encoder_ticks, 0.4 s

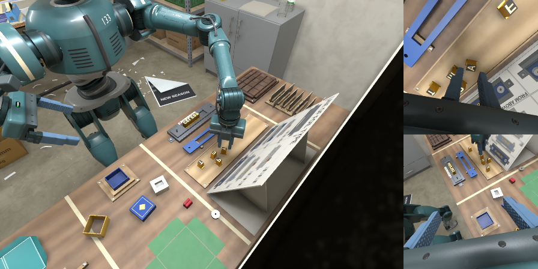R joints 31 64 2 126 -69 87 -20, 364 -221 1139, 24 70 -67, 94 -33 0, 110. L joints 92 19 -107 60 -80 76 160, 588 139 916, 0 -1 -100, 86 51 0, 26. Torso joints 414. Base. Camera 855 -267 1534, -44 47 -76, 73 69 0
2398,2779,2068,3486,1263,3035,1818,110,3089,2264,829,2729,1140,2913,3869,26,414,0,0,2048

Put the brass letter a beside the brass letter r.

2399,2779,2067,3485,1263,3035,1818,110,3079,2260,825,2724,1132,2901,3877,26,414,0,0,2048
